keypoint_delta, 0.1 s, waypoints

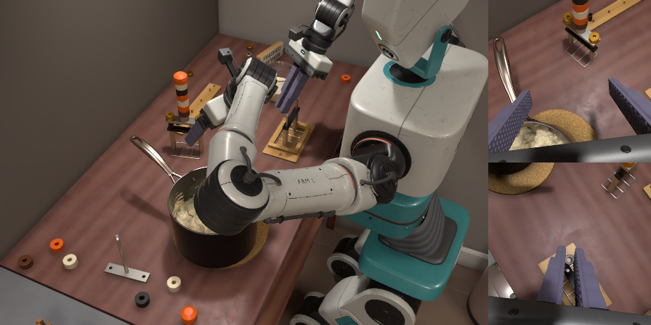R 103 781 1020, -40 90 -20, -44 0 90, 12. L -71 731 867, -37 83 42, 75 0 66, 110. Base. Camera 941, 0 69 72, 100 0 0

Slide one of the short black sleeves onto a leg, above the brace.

R502498499495501512506501489 L496495496478501499499501478 B500500499
